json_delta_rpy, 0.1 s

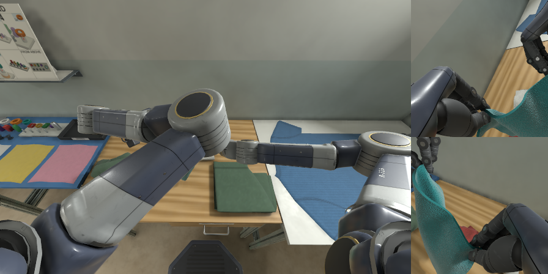R 470 32 378, -3 58 -82, 96 25 14, 0, tips 15 40 125, 22 50 126, 3 50 125, -12 47 122, -28 49 109. L 507 166 466, 24 -14 -96, -68 68 -27, 0, tips 16 -40 124, 22 -51 126, 2 -47 125, -13 -47 122, -28 -49 109. Base. Head 0 49. Camera 112 -1 886, 66 0 -75, 0 -100 0

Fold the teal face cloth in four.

{"right": {"position": {"x": 2.4, "y": -0.8, "z": 4.6}, "rotation": {"roll": -1.9, "pitch": -1.1, "yaw": -0.6}}, "left": {"position": {"x": -0.6, "y": 4.9, "z": -3.0}, "rotation": {"roll": -0.7, "pitch": 0.7, "yaw": 2.4}}}
